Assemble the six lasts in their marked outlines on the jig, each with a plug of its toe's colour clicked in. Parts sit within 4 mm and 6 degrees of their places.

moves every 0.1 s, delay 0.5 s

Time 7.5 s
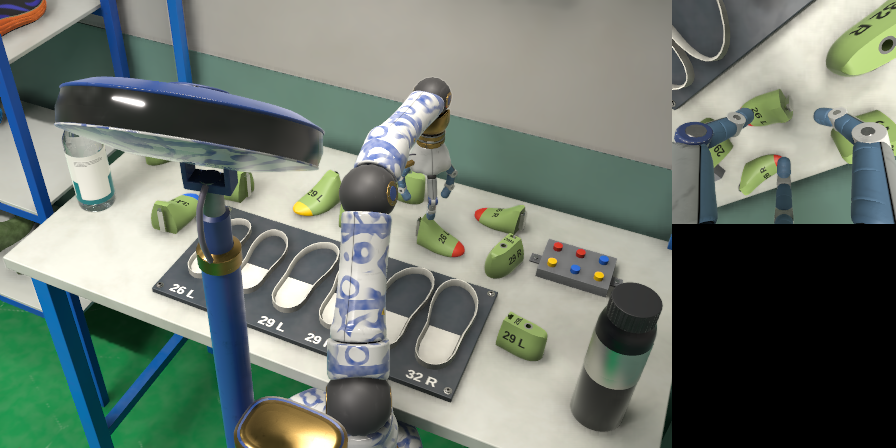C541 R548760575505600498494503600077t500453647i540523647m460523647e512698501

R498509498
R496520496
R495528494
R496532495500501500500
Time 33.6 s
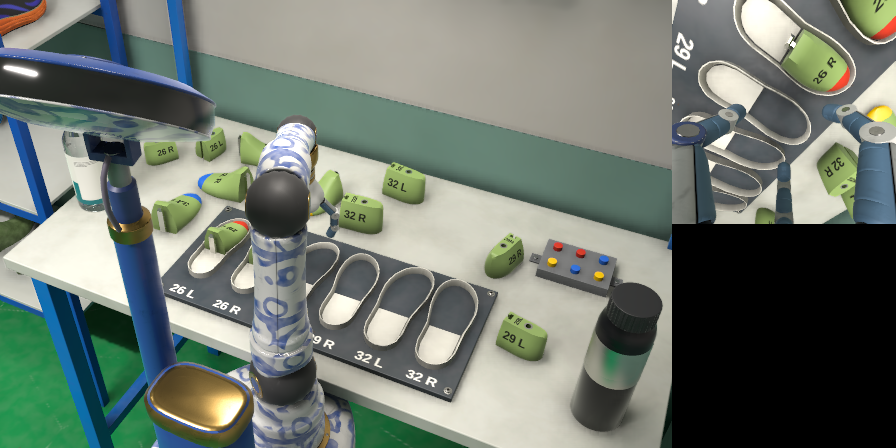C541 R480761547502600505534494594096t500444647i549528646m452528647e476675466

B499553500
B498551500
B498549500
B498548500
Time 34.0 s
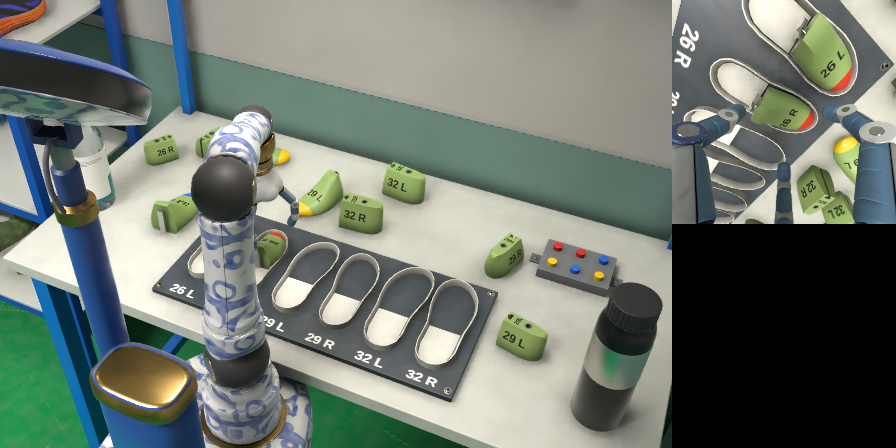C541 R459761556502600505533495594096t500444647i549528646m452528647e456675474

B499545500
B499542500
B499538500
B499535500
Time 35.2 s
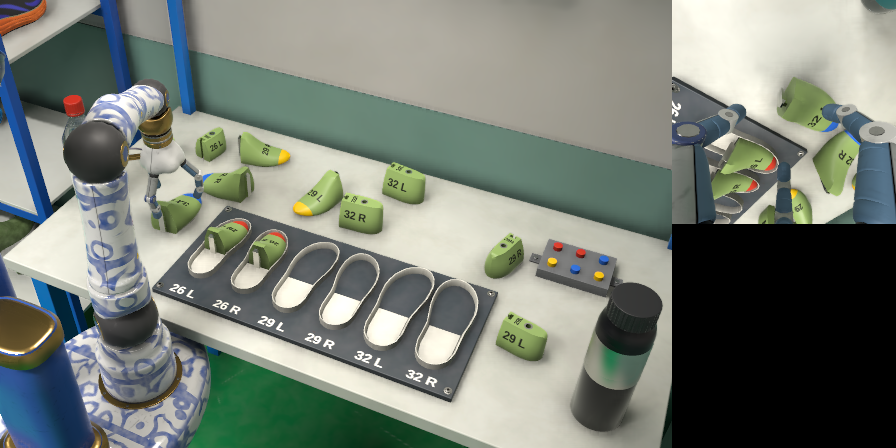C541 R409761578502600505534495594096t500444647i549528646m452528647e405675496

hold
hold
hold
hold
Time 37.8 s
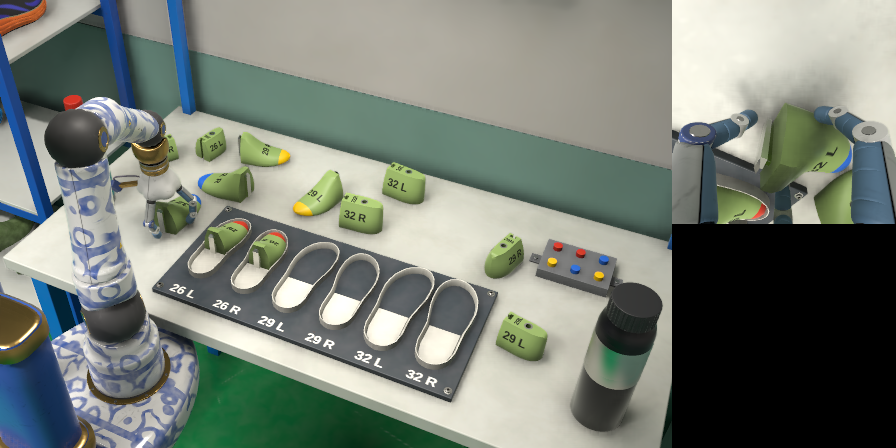C541 R405780580502600505533495594076t500459647i542522647m457523647e396676507

hold
Rm523494495
hold
Ri477494495
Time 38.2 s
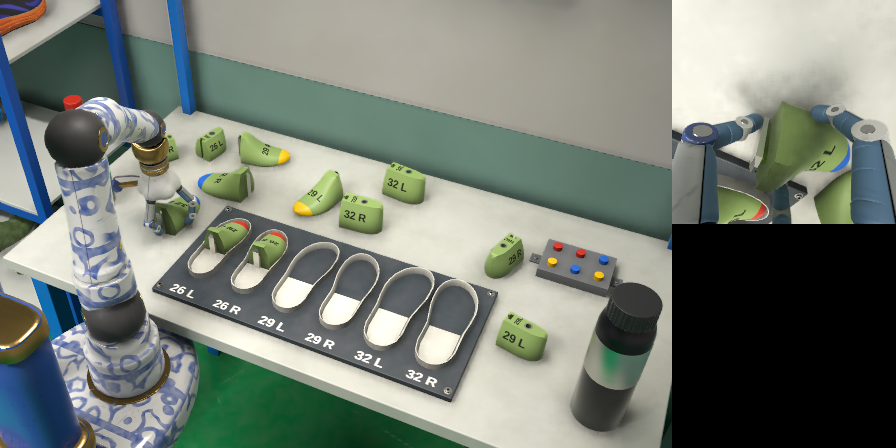C541 R405780580502600505533495594068t500465644i541518646m458519646e396676507

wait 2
R501493500
R503485498
R511471494
R522460489
R535458482500501500500
R545464477
R553477473500502500500
R556489471
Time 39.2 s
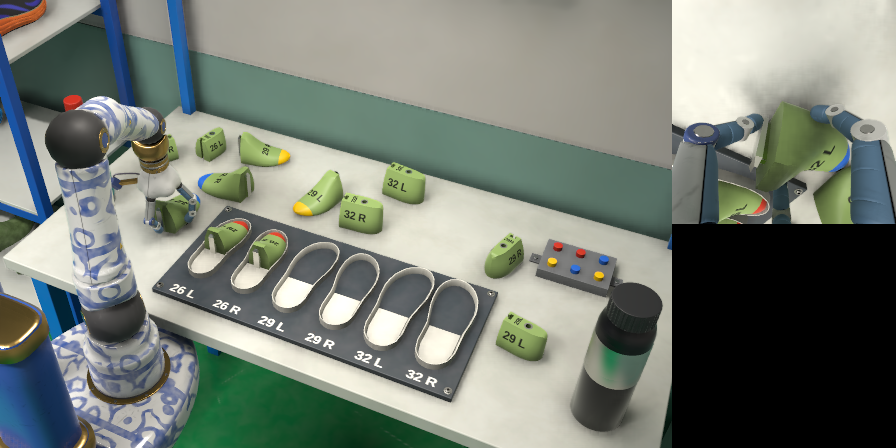C541 R405777580502600505533495594067t500466645i541518646m458518646e397676505

R558496470499501500500e509501487
R558499471499502499500e507501493
R557500471
R557500471500502499500m524495495
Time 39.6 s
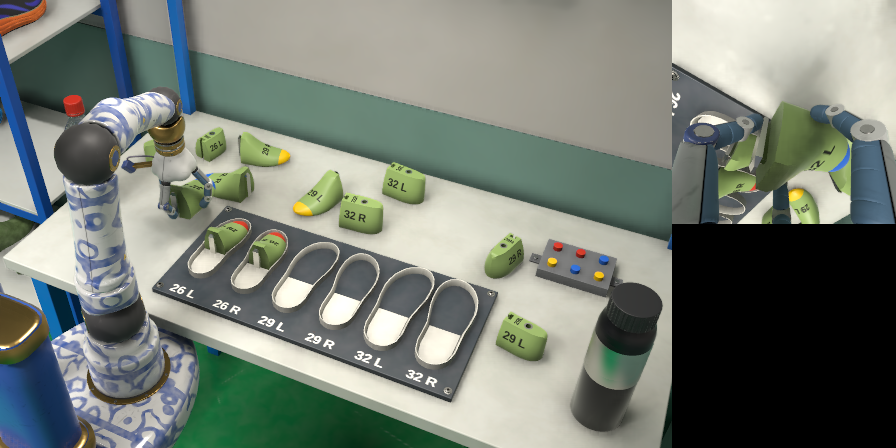C541 R419761573502600506533494594067t500466645i541518646m458518646e404675493

R557500471i477495495
R558500471499502500500
R558499471
R558499472500502499500
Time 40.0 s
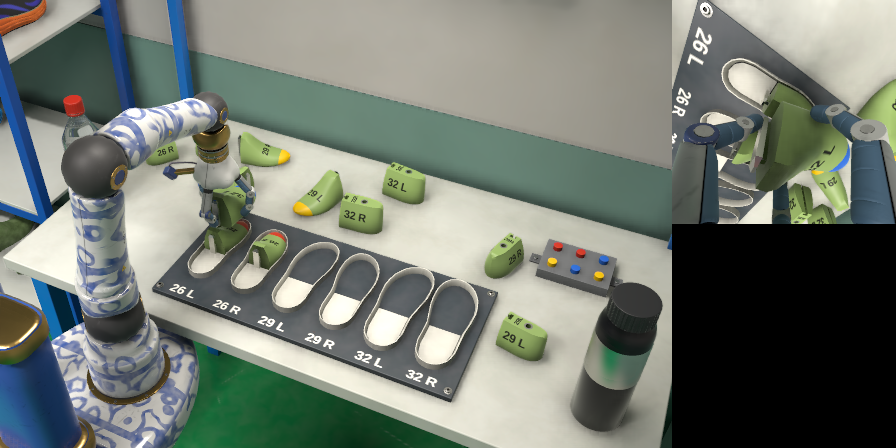C541 R440758562501600505535495593067t500466645i541518646m458518646e408675487

R558500471
R559500471500502498500
R558500471
R558500471500502499500
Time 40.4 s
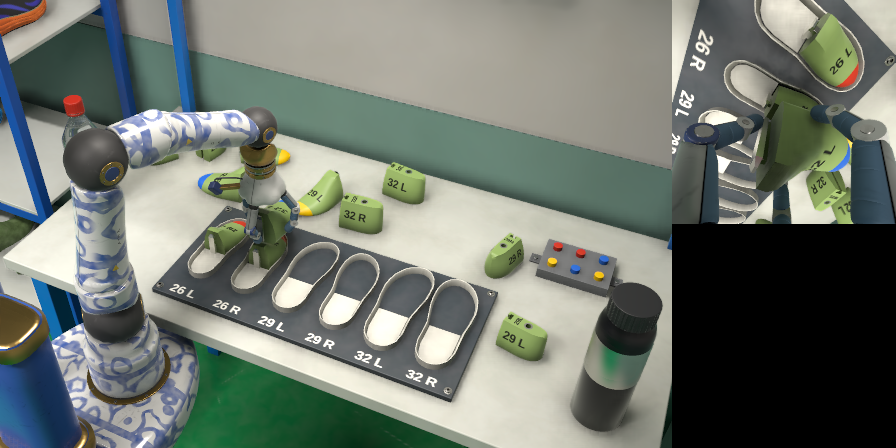C541 R467759549501600505538495592067t500466645i541518646m458519646e407675494

R558501471e551525519
R557505471500501499500i476495495e552527512
R551514474500501498500
R544522478500502498500
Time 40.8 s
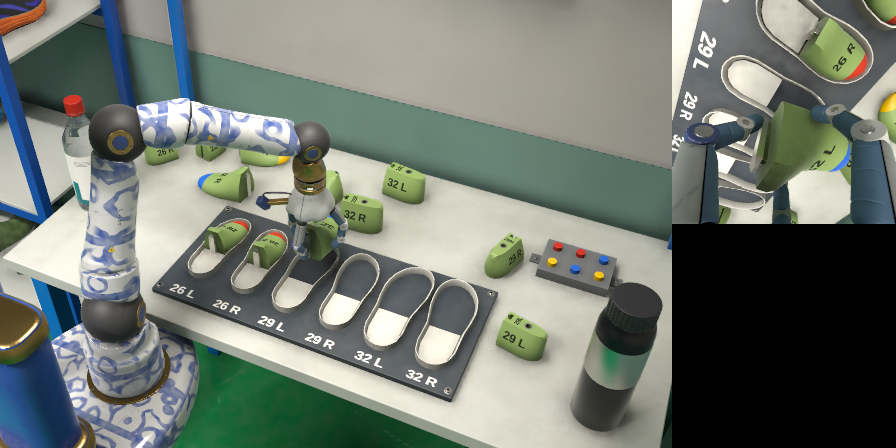C541 R491759537501600505540495592067t500466645i541518646m458519646e412680517

R531521485
R519516491
R508508496500500499500
hold
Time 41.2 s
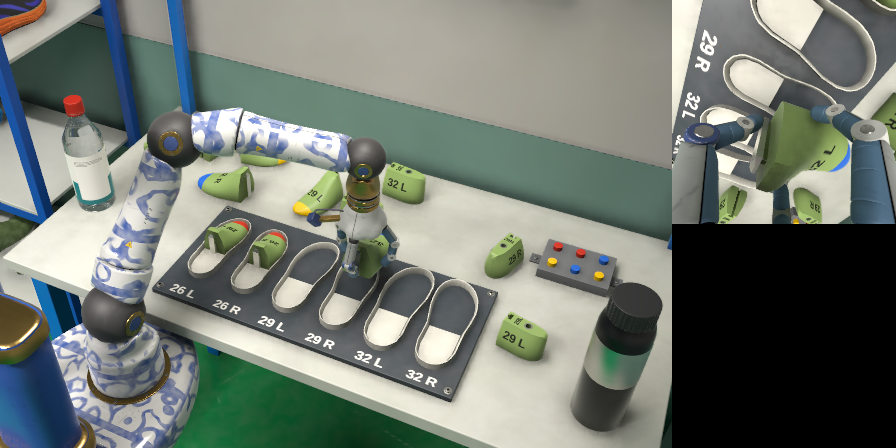C541 R512759526501600505541496591067t500466645i541518646m458519646e433690525

Ri476495495
R500499501
R501500500
R502505500499500500500
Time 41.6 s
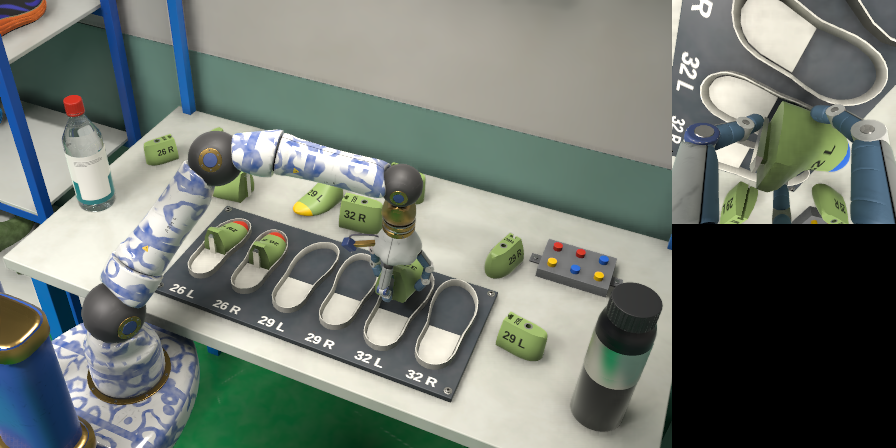C541 R529768517502600505543495590067t500466645i541518646m458519646e447699524

R503509501497501501500
R504513501496501501500
R504514501497500501500
R502511500
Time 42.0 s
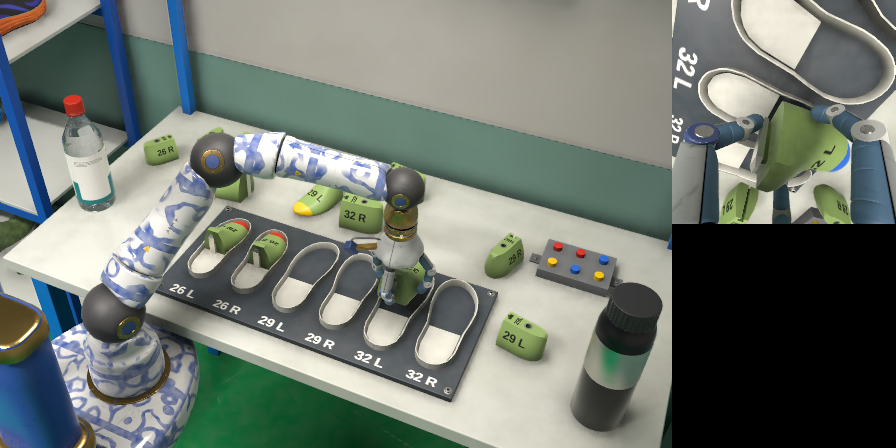C541 R530769517502600504543495590067t500466645i541518646m458519646e448699525

R500507500t500503499i482496497m517494497
R499503500t500501500i494499500m506499500
Rt500499500i501500500m500501500
Ri501501500m499502500
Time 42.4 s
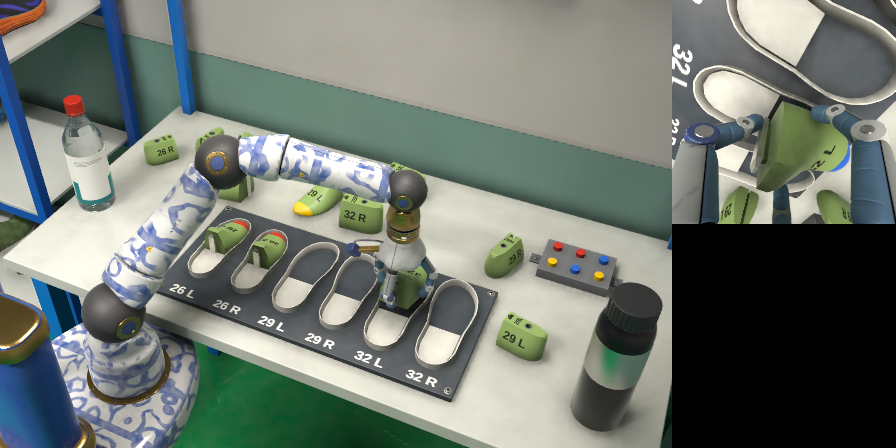C541 R531772517501600501544499590067t500466645i541518646m458519646e450701526

Rt500499500i501501500m499502500
Rt500498500i501502500m499502500
Rt500492500i504504500m496504500
Rt500482501i507508500m493507500
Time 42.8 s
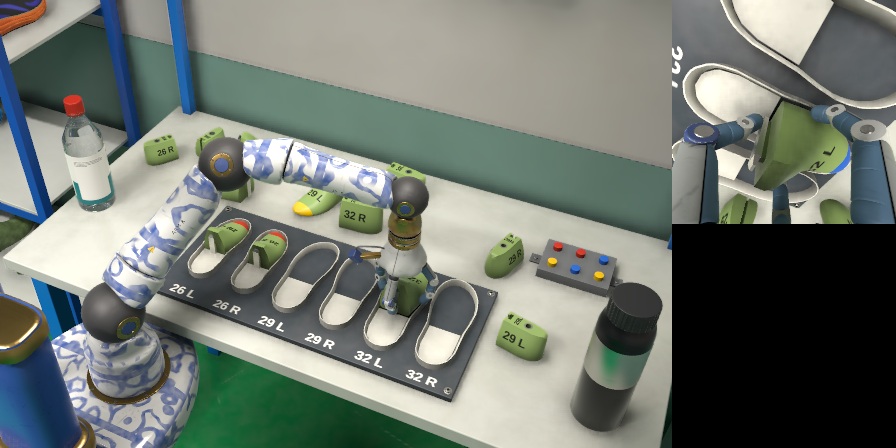C541 R531776517500600500544500590068t500465645i541518646m458518646e451703527

Rt500485501i505507500m495507500
Ri501504500m499505500
Rm502502500
Rm503500500
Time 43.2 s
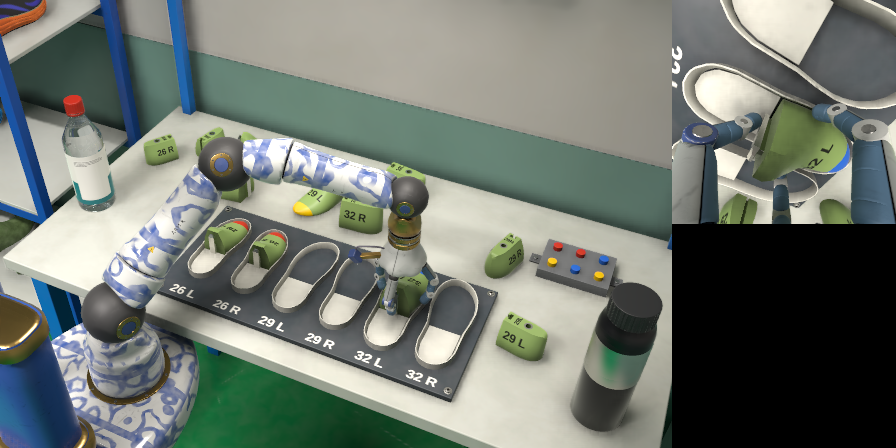C541 R531776517501600500544500590072t500463645i543519646m456520646e451703527

hold
hold
hold
R500493501
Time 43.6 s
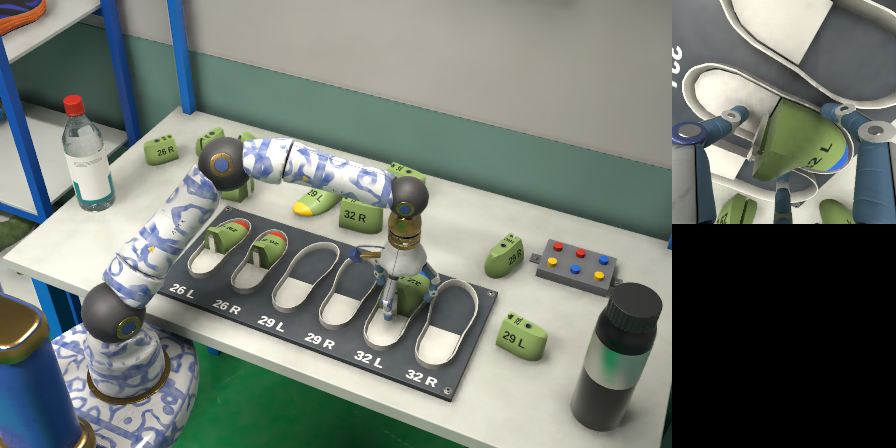C541 R531776517501600500544500590093t500447646i548526646m451527647e451703527

R498485502500499500500t500497500i501502500m498501500
R491475508500496501500
R483468517500492501500e483488503
R474472529500487500500e473484507
R465482538500482501500e466481508
R460491543501480501500e464481506
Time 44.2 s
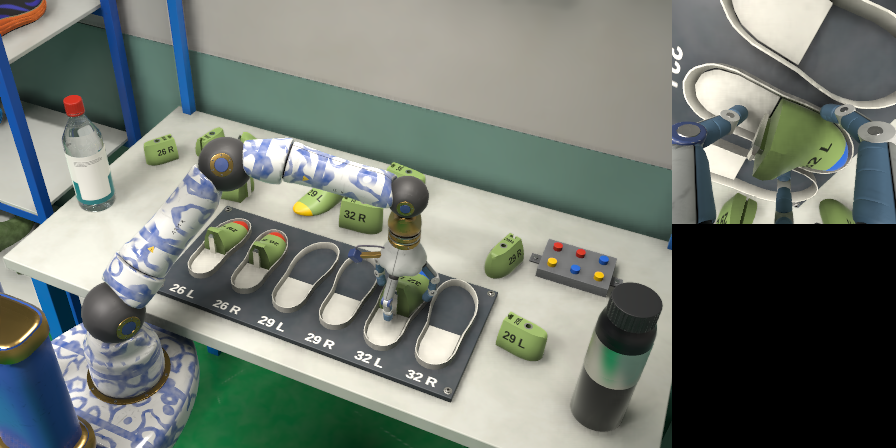C541 R531775518501600500544500590092t500446646i547526646m453527647e451703527

R457497546501479501500e463483505
R456500547500478501500
R457500547500478502500
R457500547501478502500
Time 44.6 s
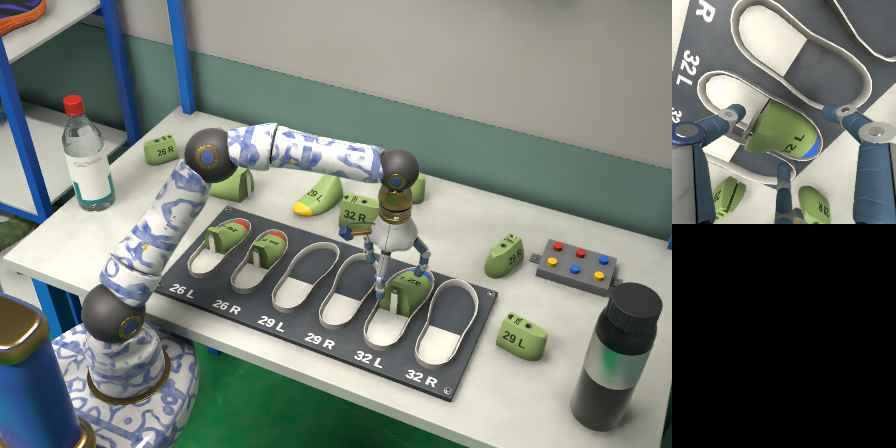C541 R526765522500600500536500593095t500444646i548528646m452528647e443697528

R457500547501478501500
R457500546501478501500
R457500546501478501500e480496503
R457500547501478501500e482499506
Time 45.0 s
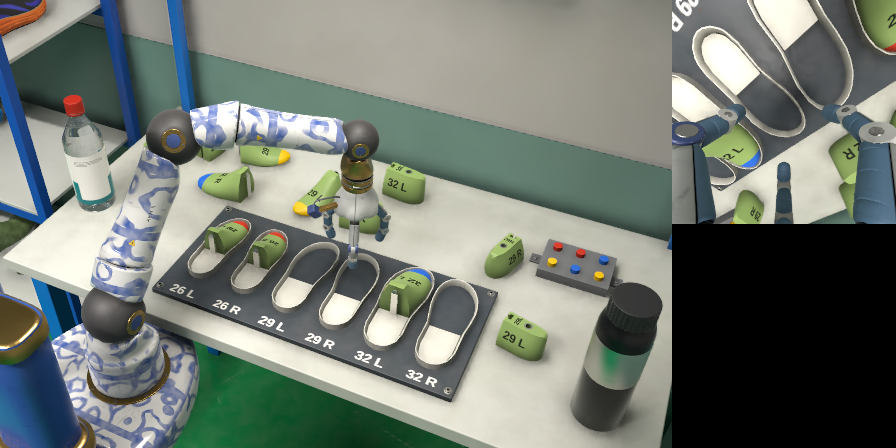C541 R507761543500600500503500600096t500444646i548528646m452528647e427690530

R457499547501478501500e484500506
R457499546502479501500e487502507
R457500547502479501500
R457500548502478501500
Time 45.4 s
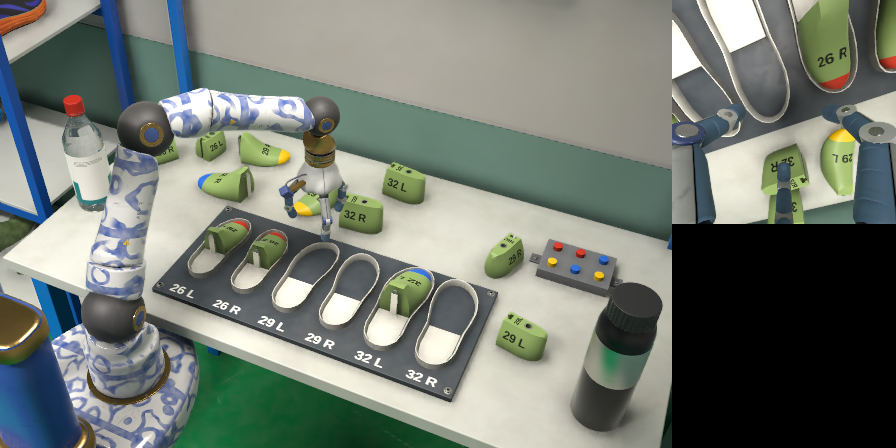C541 R491761561499600501475499597096t500444646i548528646m452528647e417686529

R458500546501478501500
R462500541501481501500
R467500535502484501500
R477500525502488501500
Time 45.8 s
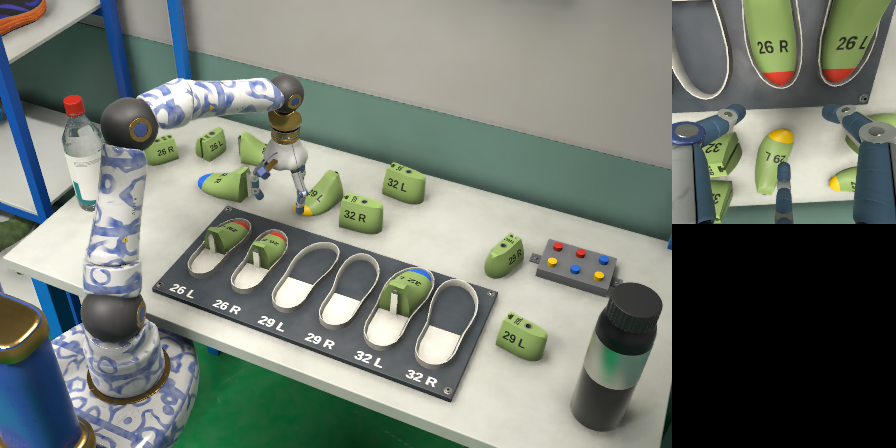C541 R470761583497600501442498582096t500444646i548528646m452528647e410686531

R487500514501493500500
R494500506501497500500
hold
hold
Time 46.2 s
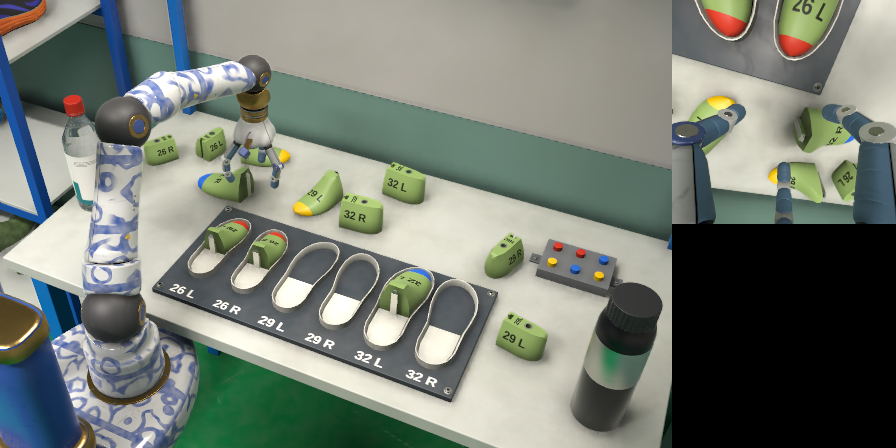C541 R454761600496600501422497563096t500444646i548528646m452528647e406689537

R501500500
hold
hold
hold
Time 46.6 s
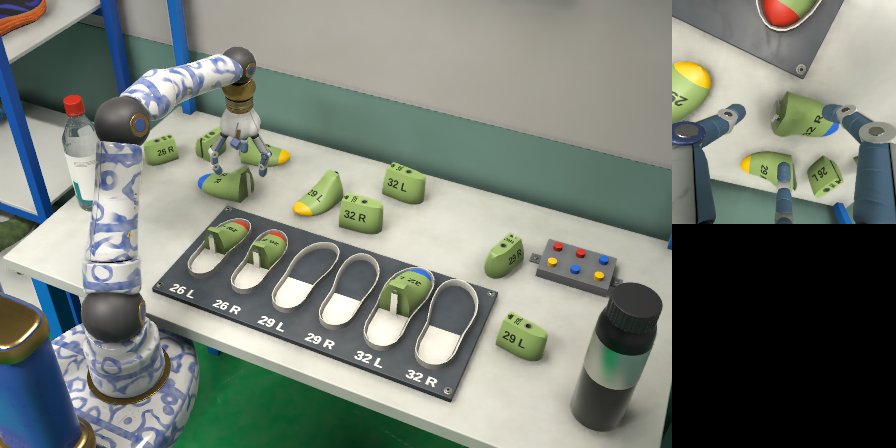C541 R445762609496600502414495550096t500444646i548528646m452528647e405691540

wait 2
R499509500
R498519500
R498527501e496504507
R498530501
R498529501
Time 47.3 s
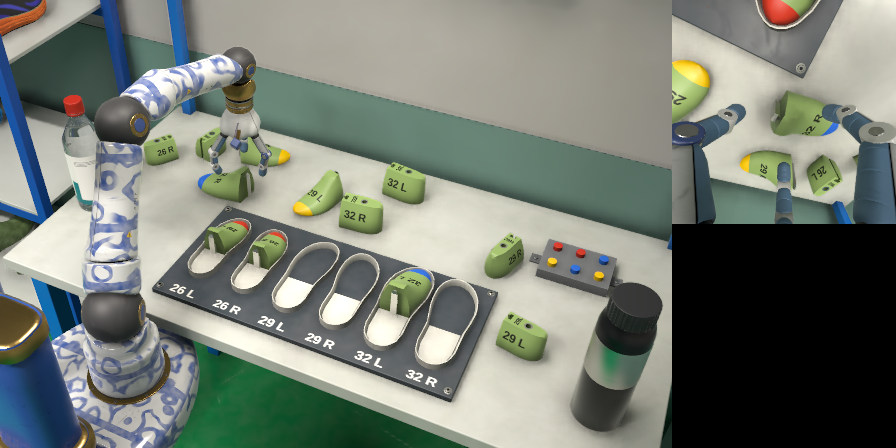C541 R445762609496600503414495550096t500444646i548528646m452528647e405690539

R499525500t500501500i499499500m501500500
R500518499t500505500i495497500m505497500
R501511499t500502500i499499500m501499500
R501505500
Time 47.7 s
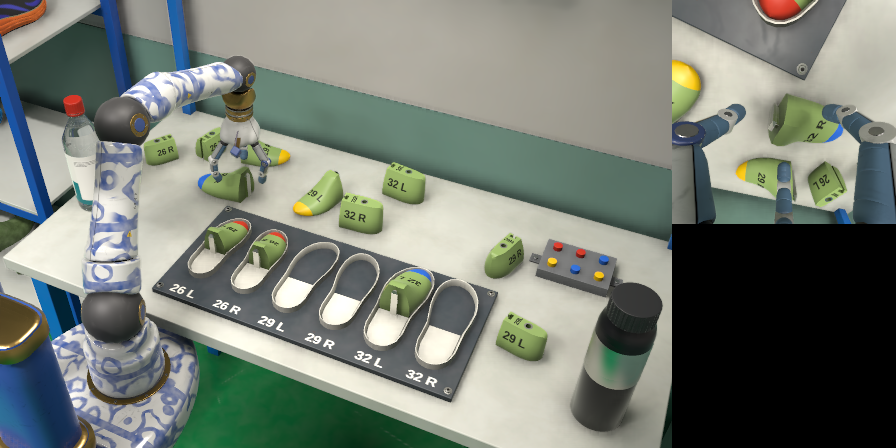C541 R445768610496600503414495550096t500444646i548528646m452528647e404691541

R500501500
hold
Rt500502500i497498500m503499500
Rt500507500i492495500m508496500
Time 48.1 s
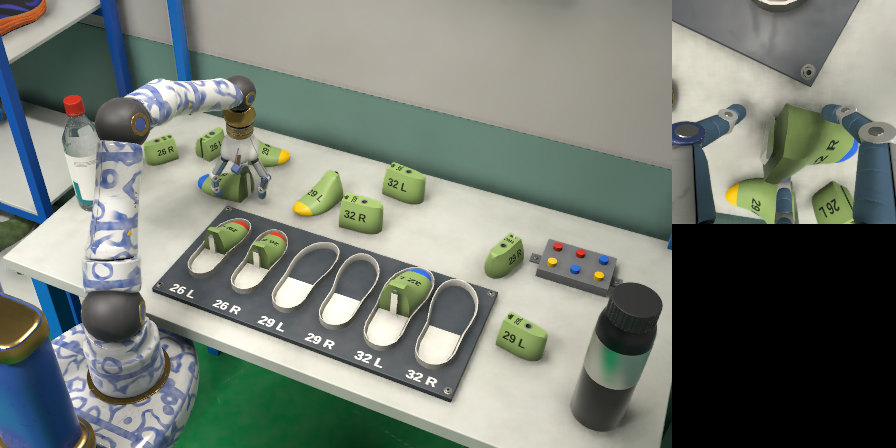C541 R444779610496600503414495550093t500445646i547527646m453527647e404693543

Rt500511500i489494500m511494500
R500500500t500512500i489494500m510494500
Rt500507500i499500500m501500500
Rt500501500i494498499m506498499
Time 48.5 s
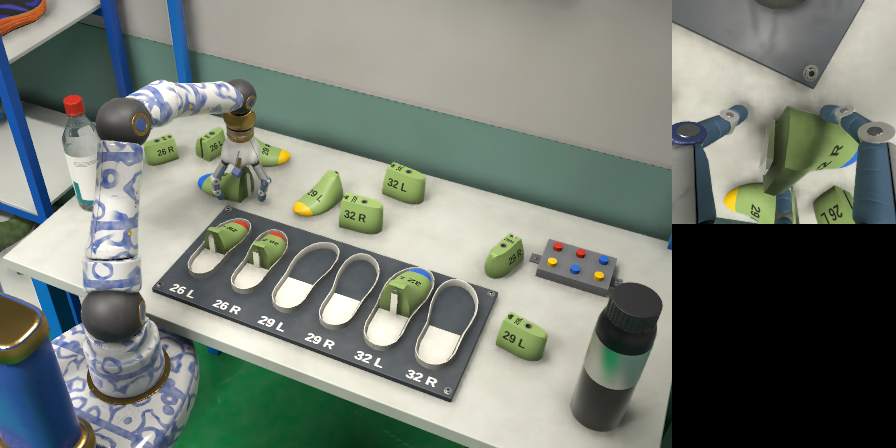C541 R444780610496600503414495550092t500446646i547527646m453527647e404693544

Rt500504499i486494498m515494498
Rt500511497i477489495m523489495
Rt500512497i477489495m523489495
hold
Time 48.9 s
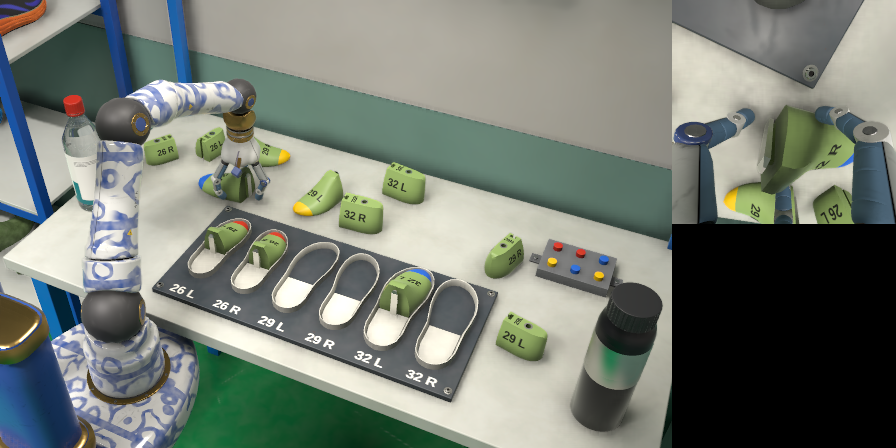C541 R444780610496600503414495550077t500456646i542523647m457523647e404693543

Rt500504499i477493495m523493495
Rm523494495
hold
hold
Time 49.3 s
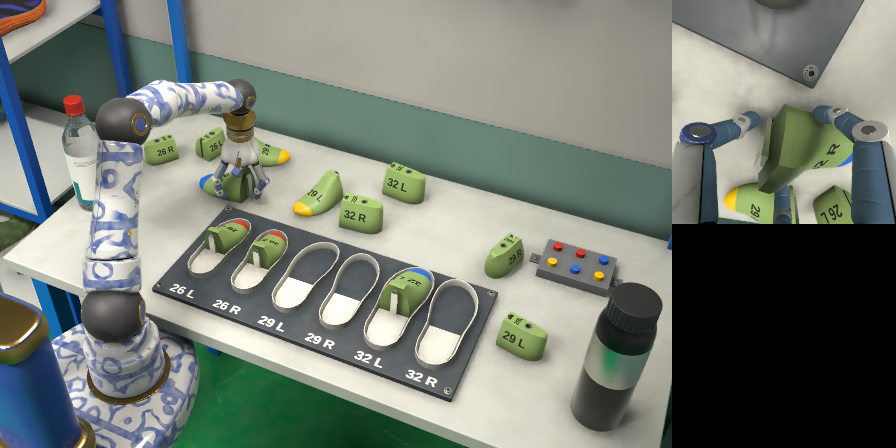C541 R444780610496600503414495550073t500460646i542521646m458521647e404693544

R501493499
R503484497500501500500i477494495
R510469490500504500500
R519458482499508500500
R530454471499512500500
R539458463499515500500e509489482
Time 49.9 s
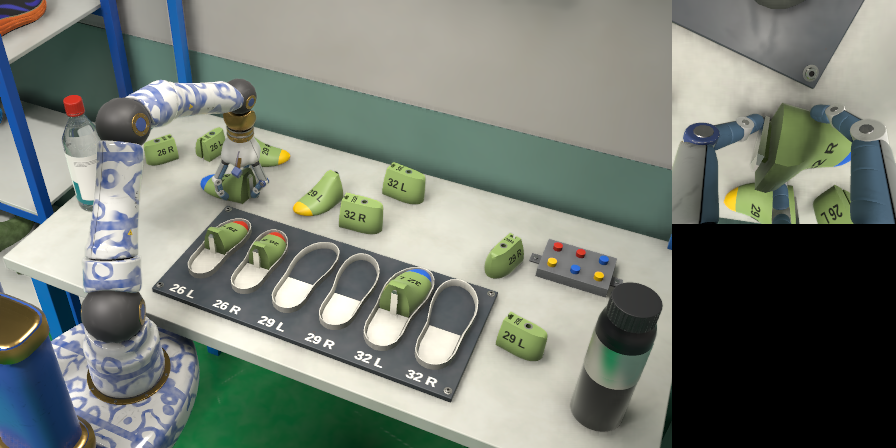C541 R444780610496600503414495550067t500466644i541518646m458517646e404693543

R545470457499517500500e511492484
R547483455499518500500e513494488
R548493454499518500500e515497491
R548498455499518500500m523495495
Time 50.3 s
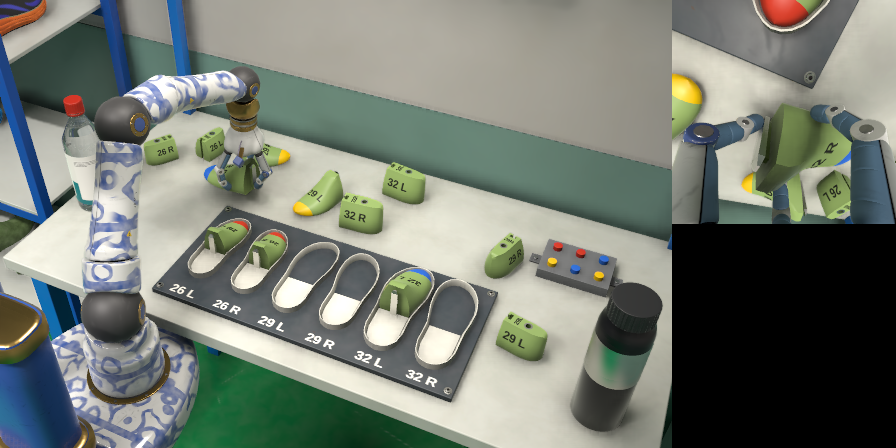C541 R449769606496600503417495555067t500466644i541518646m458517646e405690539

R547500455499518500500
R548500454499519499500
R548500454499519499500
R548500454499518499500
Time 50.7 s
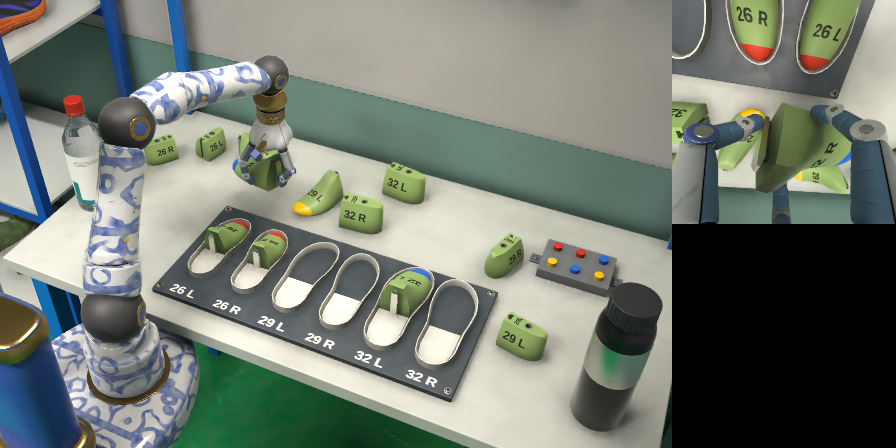C541 R467756589497600503432496573067t500466644i541518646m458517646e410686532

R547499455499518499500e527511503
R548499454499518499500
R547500455500518499500
R548500455500518499500
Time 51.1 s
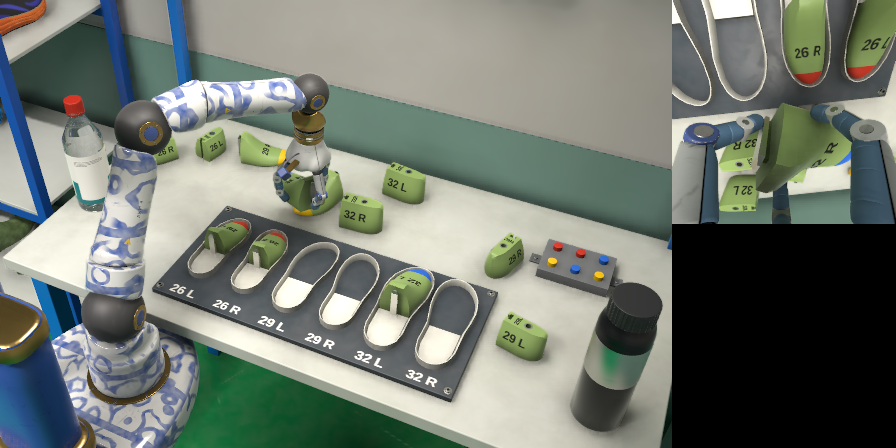C541 R484755572497600503451496587067t500466644i541518646m458518646e417686529

R548499455500519499500m524495495
R548500454499519499500
R547500454499518499500
R548500455500518499500
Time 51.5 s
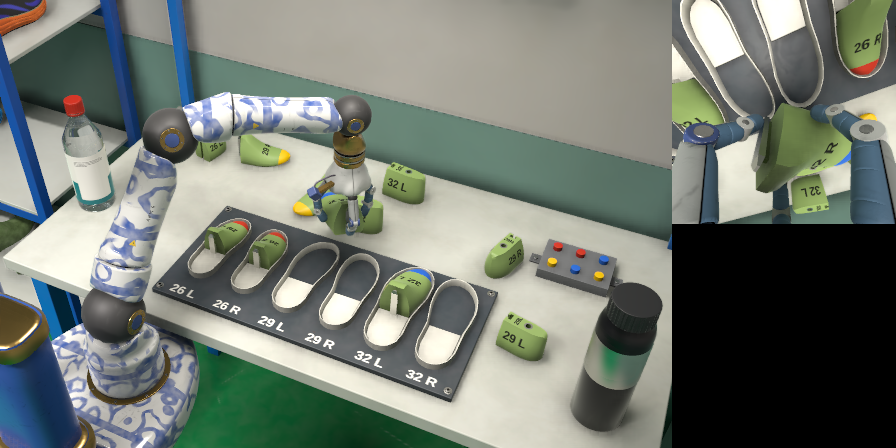C541 R505755553498600502476498597067t500466644i541518646m458518646e430691530

R547504457500518499500
R544511459500516498500i476495495
R534521467500513498500
R525528476501509498500
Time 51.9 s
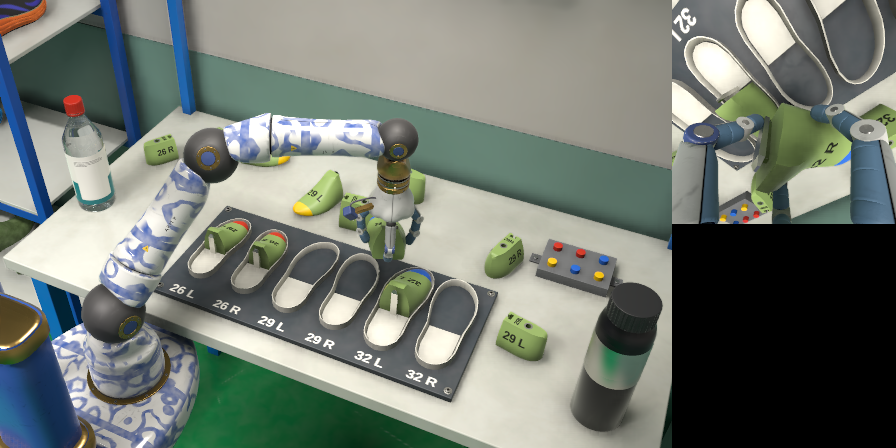C541 R528755531499600502506498600067t500466644i541518646m458518646e447699525

R514525488501505499500
R507517495
R502508499500501500500
hold
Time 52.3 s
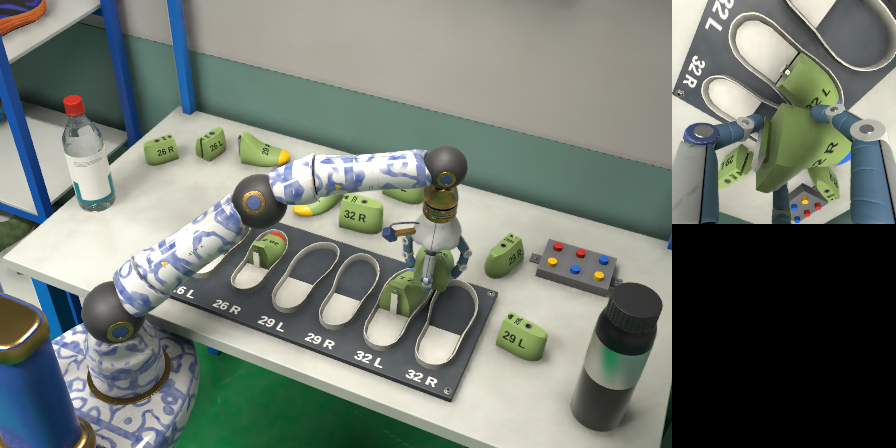C541 R547758513500600501532499595067t500466644i541518646m458518646e468715511

hold
hold
hold
hold
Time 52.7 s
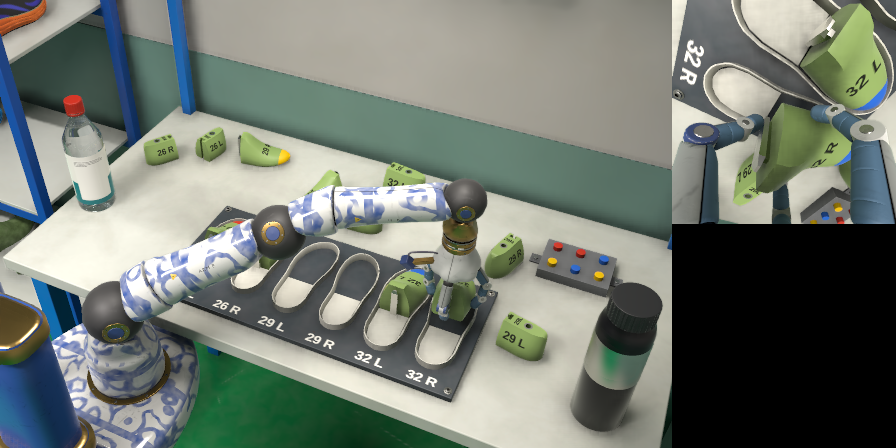C541 R554768506501600502540497592067t500466644i541518646m458518646e474723505

R500505501
R500510501
R500514501
R500514500m524495495e498500510
R500511500e499501508
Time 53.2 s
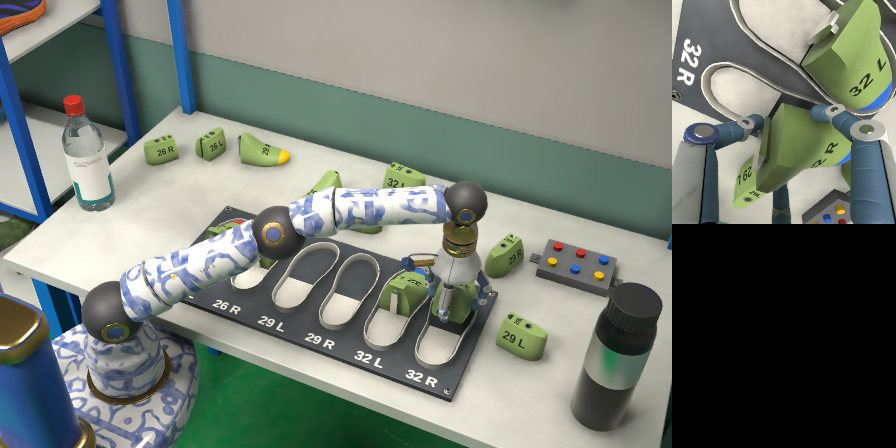C541 R555769506501600502541498591067t500466644i541518646m458518646e474724505

R500507500t500503500i483494497m517494497e499501505
R499503499t500501500i494499500m506499500
Rt500499500i500501500m500501500
Ri501501500m499501500
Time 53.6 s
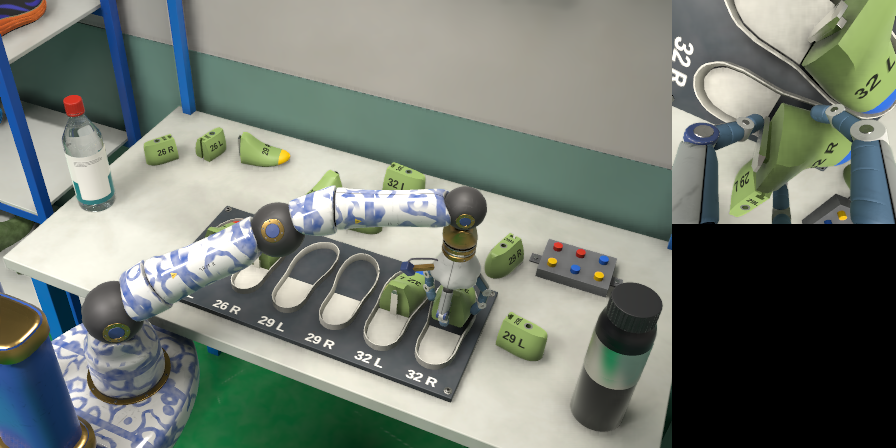C541 R555772506501600502541498591067t500466644i541518646m458518646e474723507

Rt500498500i501501500m499501500
Rt500497500i501501500m498501500
Rt500492501i504504500m496504500
Rt500485501i507508500m493508500
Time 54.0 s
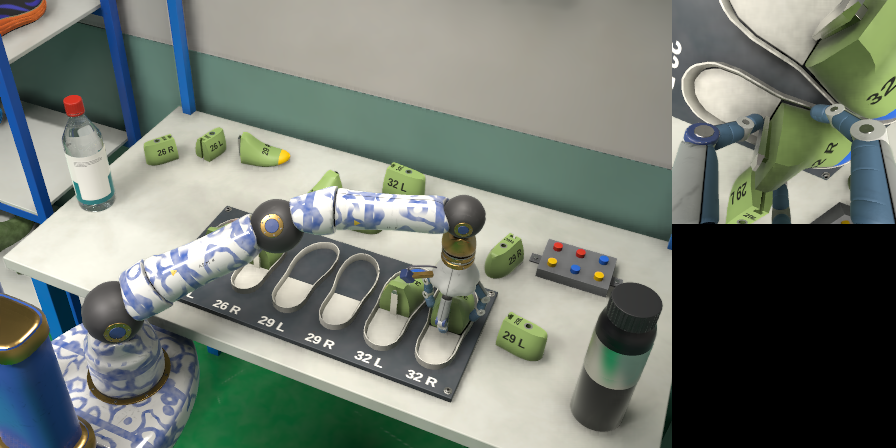C541 R555776506501600502541498591067t500466645i542518646m458517646e473723509

Rt500486501i505507500m496507500
R500500500t500490501i501505500m499505500
Ri498502500m502502500
hold
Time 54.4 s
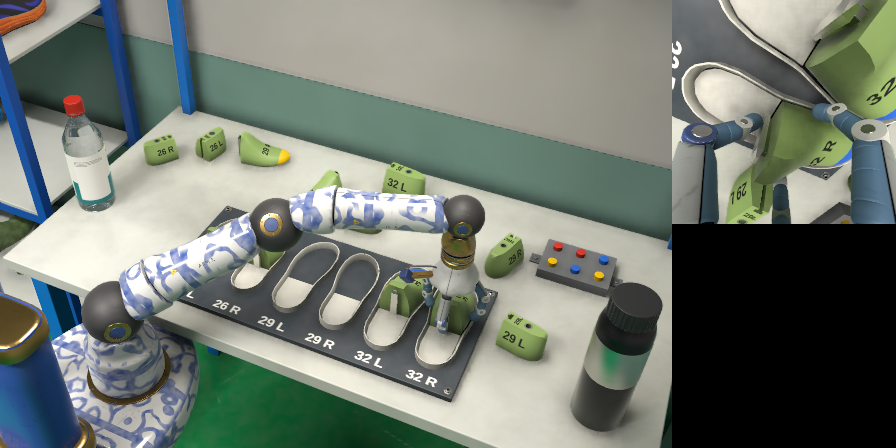C541 R555776506501600502540498591071t500464645i543519647m456518647e473723509

Rt500499500
hold
hold
R500493500
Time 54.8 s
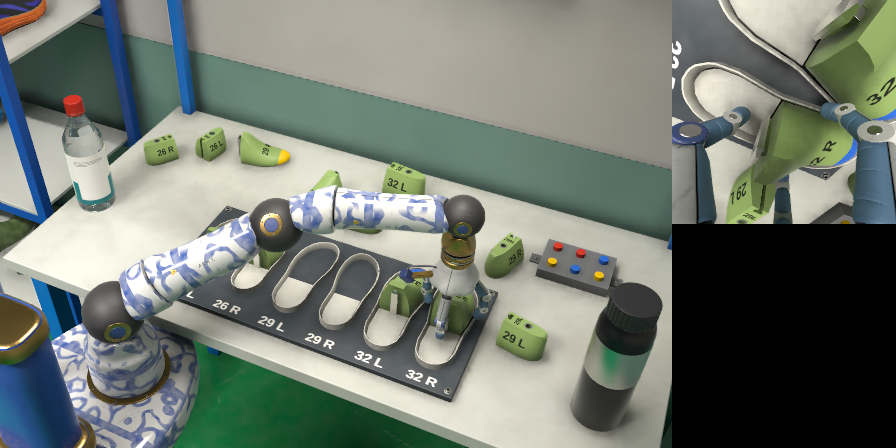C541 R555776506501600502540498591092t500449646i548526647m451526647e473723509

R500485500
R499473501501499498500
R498465504501497497500t500503500i498499500m502499500
R493465514500492498500i497498500m504498500
R489473524498486499500t500509499i489494499m511494499
R482485538498478499500t500501500i498499500m502499500
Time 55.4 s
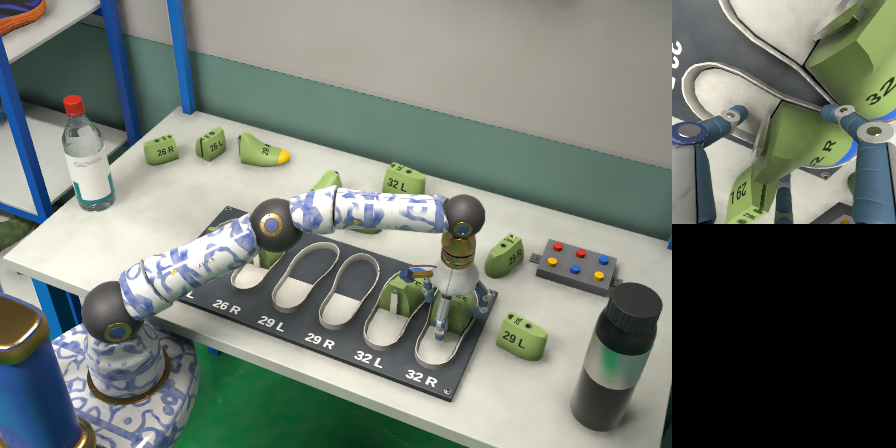C541 R555775506501600502540498591092t500446646i547527647m453527647e473723509

R477493548497471499500
R474498554496468498500
R473500556496466498500e465480539
R472500557496466497500e466484535
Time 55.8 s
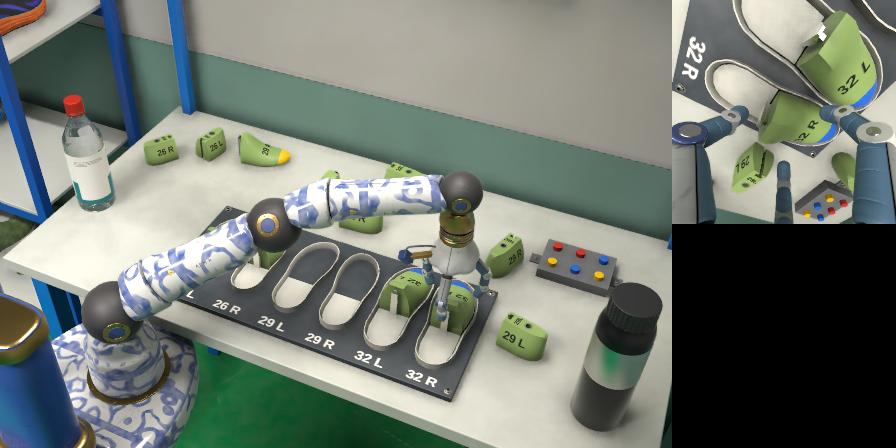C541 R553762509504600503535496593088t500448646i545526647m454526647e472720507

R473500557495466497500e469488529
R473499556494466498500
R473499556494466498500
R473500557494466498500
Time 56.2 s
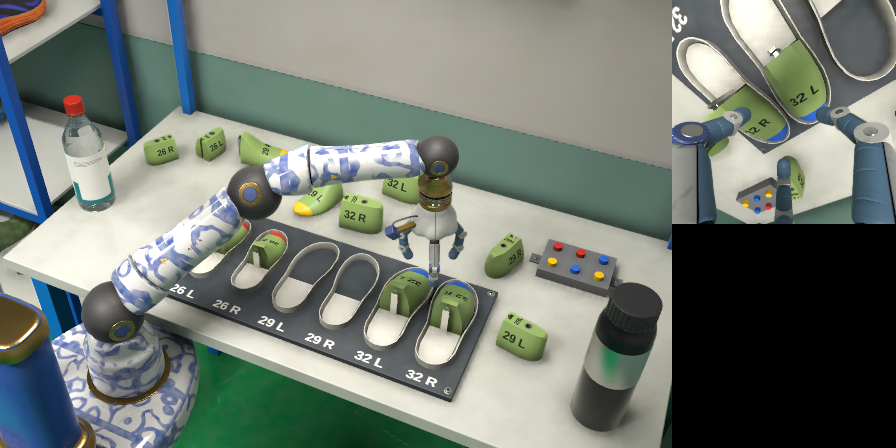C541 R546758524505600501504499600082t500450646i542524647m458524647e462711520

R473501556494467498500
R476503550494470499500
R480506542495475499500
R486510530497483500500
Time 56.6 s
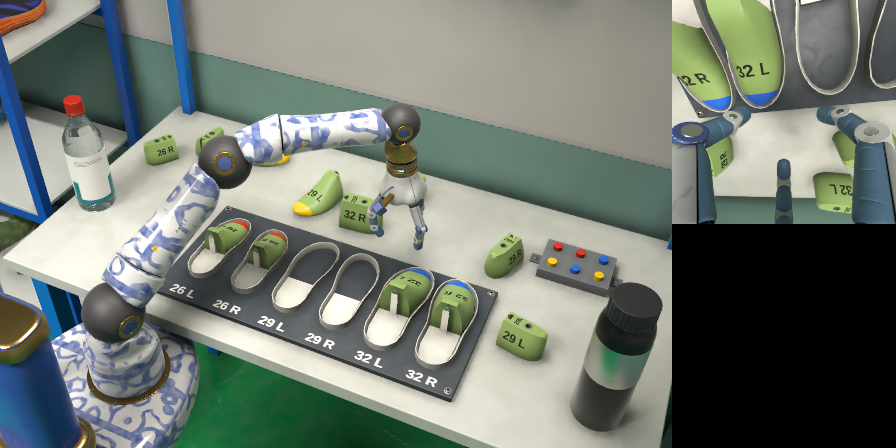C541 R533758551510599497450508586084t500450646i543525647m457525647e448705533

R491511519498489500500
R497507508
hold
hold
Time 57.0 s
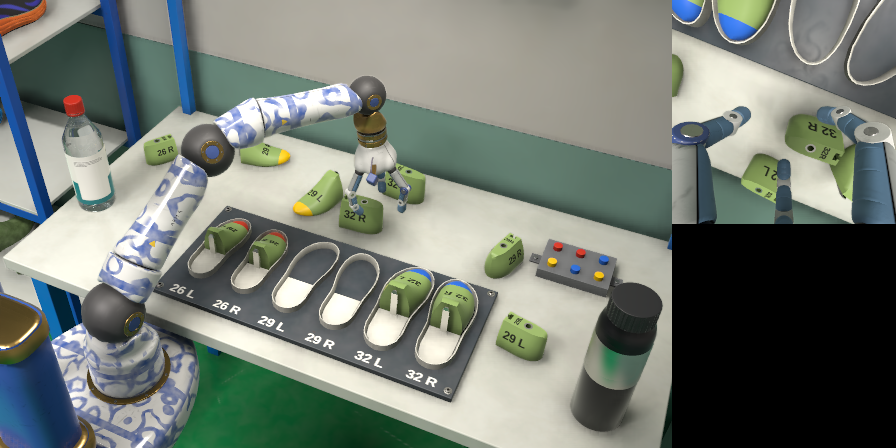C541 R523759572515599494419516557084t500450646i543525647m457525647e441705541

hold
R499508500
R499518500500499500500e493501505
R499527501
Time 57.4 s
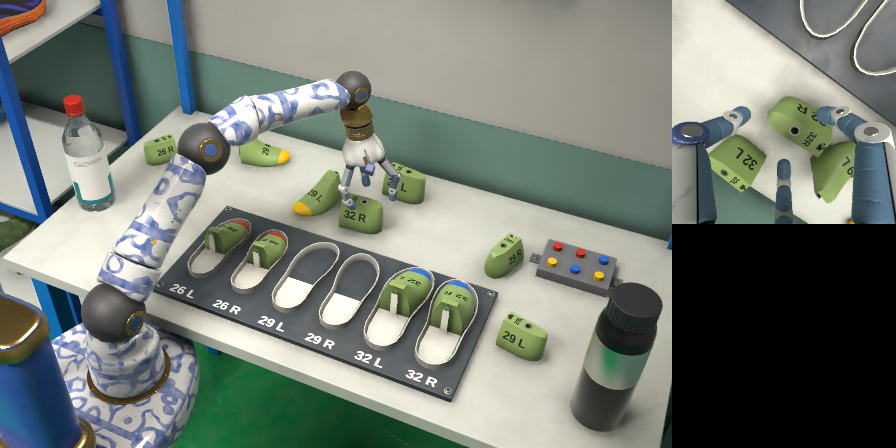C541 R518763583517598493408519535084t500450646i543525647m457525647e438707544

R499530501501500499500
R499529500501500499500
R499524499t500502500i499499500m502499500
R500517500t500504500i495497500m505497500
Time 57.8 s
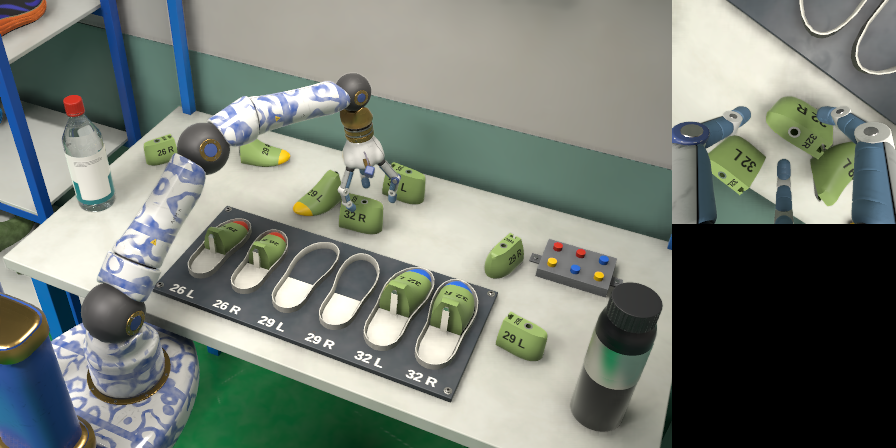C541 R518765583517598493408518535084t500450646i543525647m457525647e438707545

R500511500t500502500i499499500m501499500
R500505500
Rm499501500
R500500500
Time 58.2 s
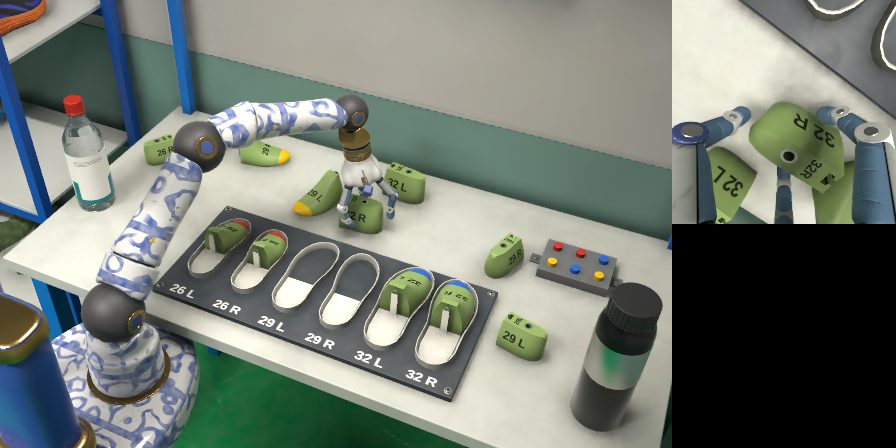C541 R517776583518598494408519535084t500450646i543525647m457525647e436708547

Rt500503500i497499500m503499500
Rt500508500i492496500m507496500
Rt500501500i498499500m501499500
Rt500506499i492495498m508495498
